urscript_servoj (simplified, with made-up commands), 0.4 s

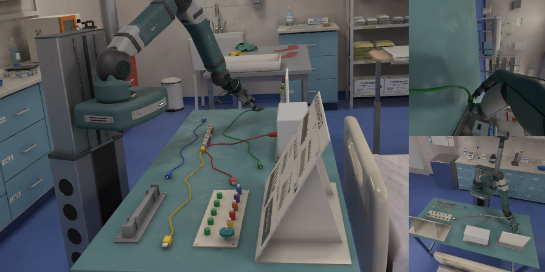R joints -69 50 105 -30 -57, 306 591 55, 64 25 -73, -36 93 0, 4, tips 15 33 124, 18 58 125, 7 45 63. Torso joints 699. Base. Camera 1035 -1273 554, -45 85 -29, 89 44 -8
servoj([-1.2068, 0.8716, 1.8327, -0.5158, -0.9981])
rq_move(246)
set_thumb([0.015, 0.033, 0.124])
set_index([0.018, 0.058, 0.125])
set_middle([0.007, 0.045, 0.063])
set_torso([0.699])
set_base([0.000, 0.000, 0.0000])

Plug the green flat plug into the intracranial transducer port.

servoj([-1.0677, 0.7539, 2.0362, -0.5935, -1.0029])
rq_move(255)
set_thumb([0.018, 0.055, 0.115])
set_index([0.020, 0.034, 0.114])
set_base([0.000, 0.000, 0.0002])
